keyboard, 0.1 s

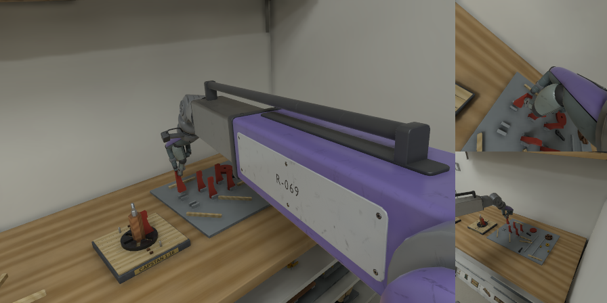R -170 395 857, 1 100 0, -61 1 79, 0, tips 16 43 121, 17 61 122, 6 35 80, -8 28 65, -17 31 57. Base. Camera 498, -3 37 93, 100 7 0

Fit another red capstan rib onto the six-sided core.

> a2 r4 s5 k1 e3 middle 0 0 -1
